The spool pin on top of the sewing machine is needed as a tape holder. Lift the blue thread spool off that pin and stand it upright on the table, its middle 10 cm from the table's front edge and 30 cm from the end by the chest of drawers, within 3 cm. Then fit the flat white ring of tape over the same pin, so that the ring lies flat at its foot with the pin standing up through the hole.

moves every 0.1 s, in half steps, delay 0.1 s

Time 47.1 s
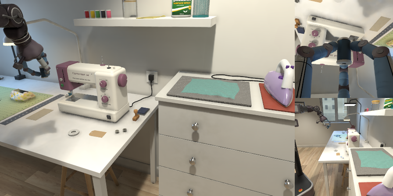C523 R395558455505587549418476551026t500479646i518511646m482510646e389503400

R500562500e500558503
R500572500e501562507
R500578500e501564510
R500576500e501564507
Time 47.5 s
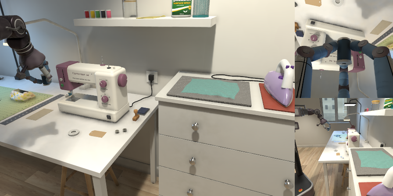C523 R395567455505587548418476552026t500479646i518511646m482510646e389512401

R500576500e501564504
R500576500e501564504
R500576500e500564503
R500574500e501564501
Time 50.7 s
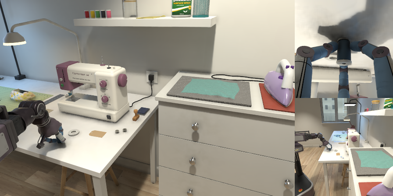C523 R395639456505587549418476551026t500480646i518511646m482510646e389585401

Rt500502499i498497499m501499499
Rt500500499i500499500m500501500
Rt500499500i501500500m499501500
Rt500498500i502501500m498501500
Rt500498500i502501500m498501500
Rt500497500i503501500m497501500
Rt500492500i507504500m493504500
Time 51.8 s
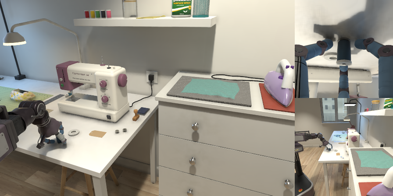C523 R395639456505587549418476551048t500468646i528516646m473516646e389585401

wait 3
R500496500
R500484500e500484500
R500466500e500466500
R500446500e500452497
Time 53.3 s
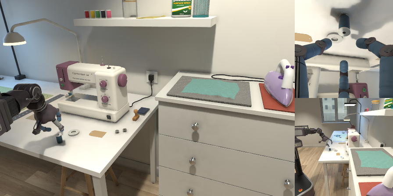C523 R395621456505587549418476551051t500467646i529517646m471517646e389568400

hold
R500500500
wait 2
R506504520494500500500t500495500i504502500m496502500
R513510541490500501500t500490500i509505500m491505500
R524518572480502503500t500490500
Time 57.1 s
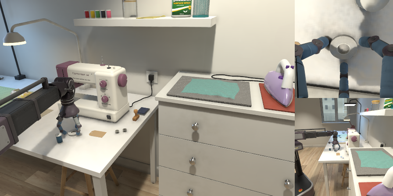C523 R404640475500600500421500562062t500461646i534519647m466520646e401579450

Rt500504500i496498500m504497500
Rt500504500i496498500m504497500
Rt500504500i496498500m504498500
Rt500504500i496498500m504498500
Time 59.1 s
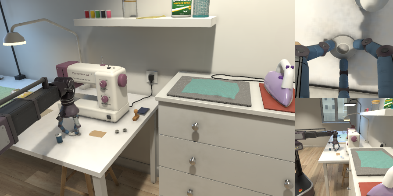C523 R404640475500600500421500562039t500473646i524513646m476514646e401579450

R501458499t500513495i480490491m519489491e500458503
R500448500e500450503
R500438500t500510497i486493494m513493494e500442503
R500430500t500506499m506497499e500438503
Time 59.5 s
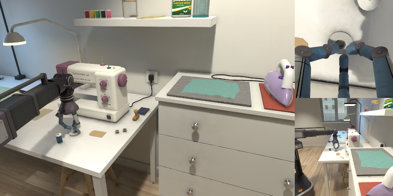C523 R404635475500600500421500562008t500484641i508505639m491505639e401574450

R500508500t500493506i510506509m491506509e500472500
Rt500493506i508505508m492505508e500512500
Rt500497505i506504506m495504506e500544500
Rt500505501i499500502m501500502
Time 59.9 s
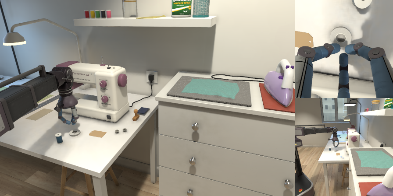C523 R404629475500600500421500562015t500482645i512507645m488507645e401567450

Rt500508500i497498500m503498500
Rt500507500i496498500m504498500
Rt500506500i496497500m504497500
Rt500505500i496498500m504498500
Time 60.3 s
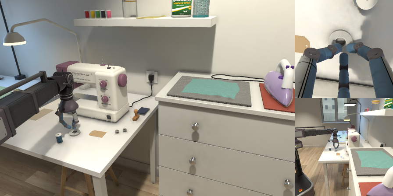C523 R404634475500600500421500562009t500488647i511506646m489506646e401572450

Rt500505500i496498500m504498500
Rt500492500i505503500m495503500
Rt500486500i511506500m489506500
Rt500481500i515508500m485509500
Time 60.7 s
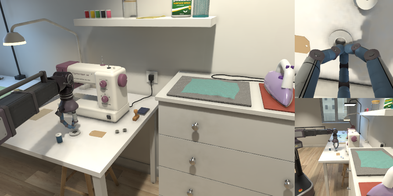C523 R404634475500600500421500562003t500492647i508505647m492505647e401572450

Rt500481500i517509500m483509500
Rt500482500i517510500m483510500
Rt500482500i517510500m483510500
Rm488507500
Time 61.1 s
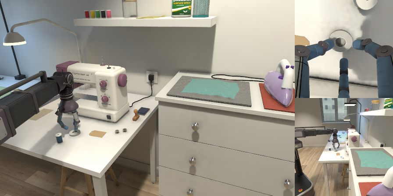C523 R404634475500600500421500562046t500468647i526515647m474515647e401572450

hold
hold
hold
hold
hold
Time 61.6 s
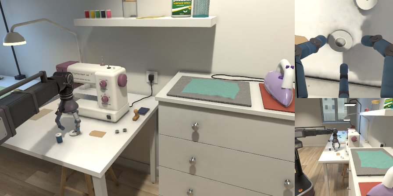C523 R404634475500600500421500562072t500456647i538522647m462522647e401572450

R508498497500502500500
R513498496
R514500494
R510500496500502500500
hold
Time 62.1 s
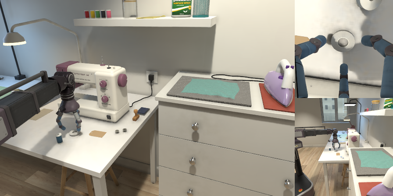C523 R406634475500600500422500562072t500456647i538522647m462522647e402572450

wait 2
R500500500
R500510500e499510501
R500524500e499524501
R500540500e499540501
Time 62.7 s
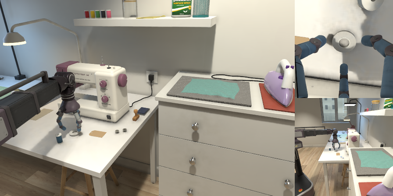C523 R406634475500600500422500563072t500456647i538522647m462522647e403572450

R500544500e499546501
R500536500e499536501
hold
hold
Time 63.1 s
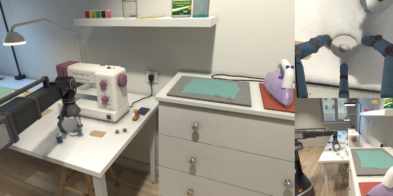C523 R406640475500600500422500563072t500456647i538522647m462522647e403578450

hold
hold
Rt500504499i497498500m503498500
Rt500506499i496498500m504497500
Ri496498500m504497500
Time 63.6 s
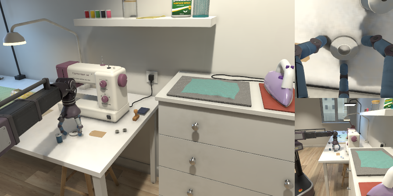C523 R406641475500600500422500563069t500458647i537521647m463521647e403579450

Rt500505500i496498500m504498500
Rt500504500i496497500m505498500
Rt500504500i496497500m505498500
Rt500504500i496497500m504497500
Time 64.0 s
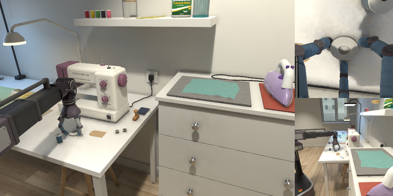C523 R406641475500600500422500563057t500464646i532518647m468519647e403579450

Rt500504500i495498500m504497500
Rt500504500i495498500m504497500
Rt500499500i498500500m501500500
Rt500505498i493496497m508496497
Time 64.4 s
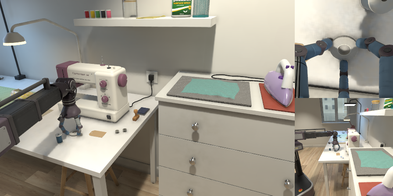C523 R406641475500600500422500563049t500467646i528516647m472516647e403579450

hold
Rt500506499i493496498
hold
Rm505497499
Ri495496499
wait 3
R500498500
R500490500e499490501
R500480500e499480501
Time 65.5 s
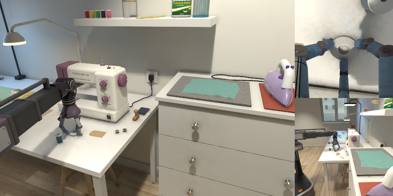C523 R406641475500600501422500563044t500469646i526515646m475515645e403579450

R500468500i495498499m505497499e500468503
R500458500t500505499i493497498m507496498e499458501
R500448500t500506498i492496497m509495497e499450501
R500440500t500507498i491495497m510495497e499444501
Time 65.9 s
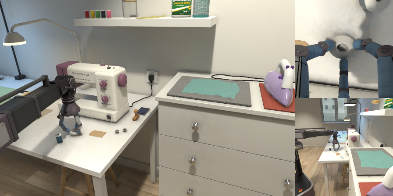C523 R406637475500600500422500563040t500472646i524513645m476514645e403576450

R500430500t500508497i490495496m511494496e499438501
R500420500t500509497i489494496m512494496e499436501
R500420500t500510497i488494495m513493495e499436501
R500420500t500511496i487493494m514492494e499436501
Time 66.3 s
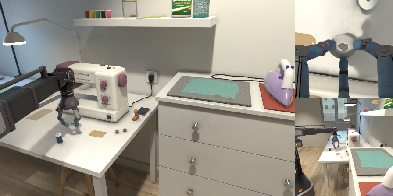C523 R406628475500600500422500563039t500472646i524513646m476514646e403567450

R500422500i486492494m515492493e499436501
R500420500t500512495i485491493m516491492e499436501
R500422500t500513495i483491493m517490492e499436501
R500422500t500514495i482490492m518490492e499436501
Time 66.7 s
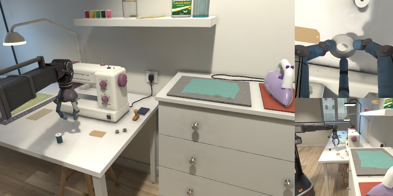C523 R406618475500600500422500563039t500472646i524513646m476514646e403557450

R500422500t500515494i482490491m519489491e499436501
R500422500e499436501
R500420500e499436501
R500420500e500436500
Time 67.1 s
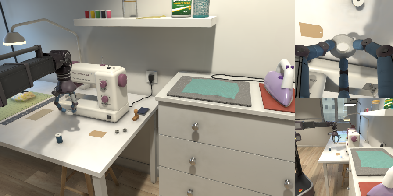C523 R406608475500600500422500563039t500472646i524513646m476514646e403547450

R500420500e500436500
R501420499e500436500
R501422499e500436500
R501422499e500436500
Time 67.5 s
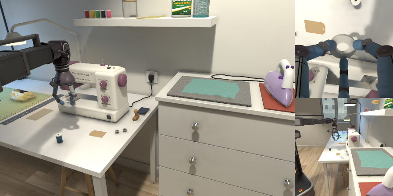C523 R406598475500600500422500563039t500472646i524513646m476514646e403537450

R500422500e499436501
R500422500e499436501
R500422500e499436501
R500420500e499436501
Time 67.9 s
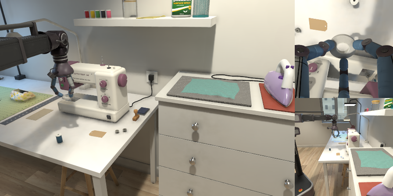C523 R406588475500600500422500563039t500472646i524513646m476514646e403527450

R500422500e499436501
R500422500e499436501
R500422500e499436501
R500422500e499436501
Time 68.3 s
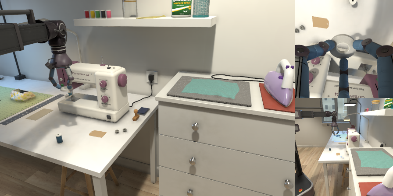C523 R406578475500600500422500563039t500472646i524513646m476514646e403517450

R500422500e499436501
R500422500e499436501
R500420500e499436501
R500422500e499436501
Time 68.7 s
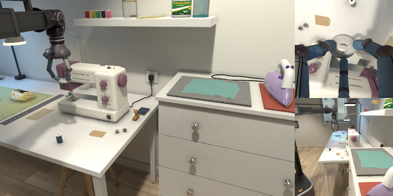C523 R406568475500600500422500563039t500472646i524513646m476514646e403507450

R500426500e499436501
R500432500e500436500
R501442499e500442500
R501456499e500456500
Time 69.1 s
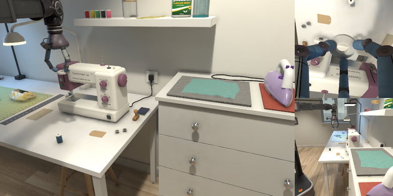C523 R406558475500600500422500563039t500472646i524513646m476514646e402497450

R501472499e500472500
R500484500
hold
hold
